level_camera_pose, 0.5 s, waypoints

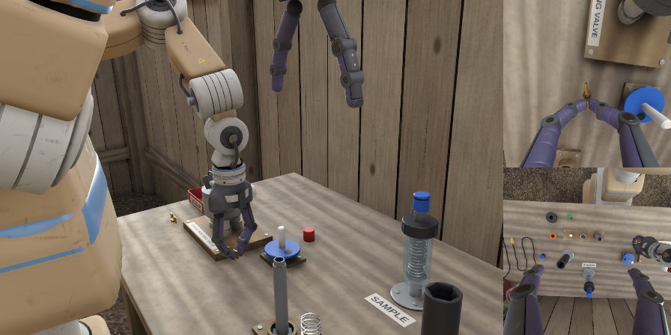R 65 80 513, 0 100 0, -49 0 87, 126, tips 0 -74 146, 0 74 147. L -57 422 738, 0 100 0, 78 0 63, 0, tips 0 9 145, 0 -6 146. Base. Camera 1296, -2 33 95, 100 6 0
R516520378500600500451500587126t500500500i500500500 L486606435500600500578500563000t500500500i500500500 B500500500

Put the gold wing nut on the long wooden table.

L486615433500600500585500553000t500490496i500518491 B500499500
